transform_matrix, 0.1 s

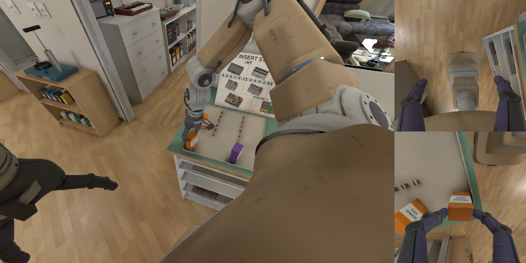R 376 -389 89, 15 0 -99, -1 100 0, 45, tips 0 -31 146, 0 31 146. L 283 24 310, 0 0 -100, 0 -100 0, 126, tips 0 75 146, 0 -74 147. Base. Head -50 48. Camera 72 -63 611, 43 -51 -75, -77 -64 0
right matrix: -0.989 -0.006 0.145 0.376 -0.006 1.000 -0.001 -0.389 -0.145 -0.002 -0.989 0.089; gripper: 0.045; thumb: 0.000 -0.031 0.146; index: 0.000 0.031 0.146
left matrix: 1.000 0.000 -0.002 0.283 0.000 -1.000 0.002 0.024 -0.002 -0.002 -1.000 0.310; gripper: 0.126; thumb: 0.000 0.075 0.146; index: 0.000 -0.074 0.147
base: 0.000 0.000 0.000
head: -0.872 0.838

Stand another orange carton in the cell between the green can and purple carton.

right matrix: -0.989 -0.006 0.145 0.376 -0.006 1.000 -0.001 -0.389 -0.145 -0.002 -0.989 0.090; gripper: 0.029; thumb: 0.000 -0.022 0.144; index: 0.000 0.017 0.143
